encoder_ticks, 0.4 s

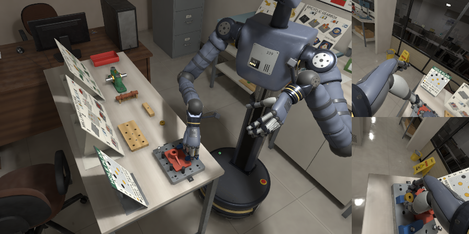R joints 30 23 -48 101 30 -68 13, 516 -39 76, 0 0 -100, 79 61 0, 21, tips 15 28 124, 24 63 125, 6 65 125, -10 40 61, -21 40 56. L joints 43 42 -18 137 40 -90 102, 517 165 437, 46 -69 -56, -84 -55 -1, 96, tips 15 12 123, 21 -106 124, 4 -106 125, -13 -107 122, -28 -104 102. Torso joints 820. Camera 1145 386 995, -56 -48 -68, -68 74 3
2393,2311,1503,3202,2391,1275,2199,21,15,28,124,24,63,125,6,65,125,-10,40,61,-21,40,56,2542,2530,1847,3603,2505,1019,3211,96,15,12,123,21,-106,124,4,-106,125,-13,-107,122,-28,-104,102,820

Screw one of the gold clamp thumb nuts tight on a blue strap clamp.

2342,2243,1526,3227,2171,1167,2437,5,18,56,113,22,50,121,6,50,119,-10,41,57,-21,41,52,2543,2529,1846,3603,2504,1018,3211,96,15,12,123,21,-106,124,4,-106,125,-13,-107,122,-28,-104,102,820
